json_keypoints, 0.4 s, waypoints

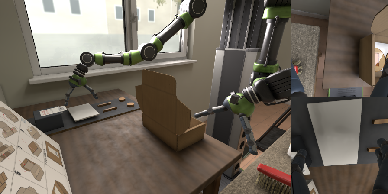R 749 -414 95, -2 0 -100, -100 -2 2, 126, tips 0 -82 141, 12 84 141, -12 84 141. L 470 256 113, 56 -14 -82, -2 -99 15, 126, tips 0 103 127, 12 -103 129, -12 -103 129. Base. Camera 926 487 410, -54 -77 -34, -82 57 -2
{"right": {"points": [751.5, -414.1, 215.2, 822.5, -411.8, 94.1, 676.4, -415.2, 96.5], "thumb": [0.0, -81.6, 141.0], "index": [11.5, 83.7, 141.0], "middle": [-11.5, 83.9, 140.9]}, "left": {"points": [402.4, 272.1, 211.5, 467.8, 183.7, 124.1, 471.3, 328.1, 102.6], "thumb": [0.0, 103.5, 126.7], "index": [11.5, -102.8, 128.7], "middle": [-11.5, -102.9, 128.6]}, "base": [0.0, 0.0, 0.000]}

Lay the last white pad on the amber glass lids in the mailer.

{"right": {"points": [746.6, -427.3, 215.8, 809.3, -425.6, 90.1, 663.8, -427.2, 102.4], "thumb": [0.0, -83.6, 140.4], "index": [11.5, 83.7, 140.9], "middle": [-11.5, 84.3, 140.7]}, "left": {"points": [402.0, 270.3, 212.3, 467.4, 181.9, 124.8, 470.9, 326.4, 103.5], "thumb": [0.0, 103.4, 126.8], "index": [11.5, -102.7, 128.8], "middle": [-11.5, -102.9, 128.7]}, "base": [0.0, 0.0, -0.001]}
